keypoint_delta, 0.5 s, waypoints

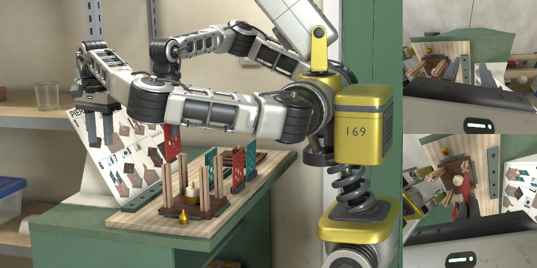R -89 371 1628, 3 100 7, -93 0 38, 3. L -261 365 1561, 0 100 0, -80 0 60, 45. Base. Camera 1440, -1 23 97, 100 4 0

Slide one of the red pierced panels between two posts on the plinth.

R499510497495499503504499500 L500500500 B500500500
